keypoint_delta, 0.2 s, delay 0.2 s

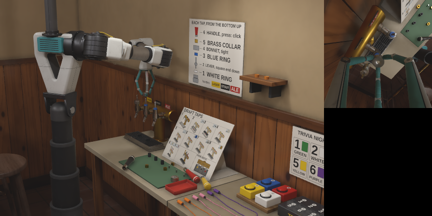R -96 574 2538, -1 100 -1, -78 -1 -62, 32, tips 0 -21 199, 19 12 199, -20 12 199. Base. Camera 882, 0 25 97, 100 0 0

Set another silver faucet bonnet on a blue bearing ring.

R500502505463499508539500497t500508498i490494497m511493496 B500500500
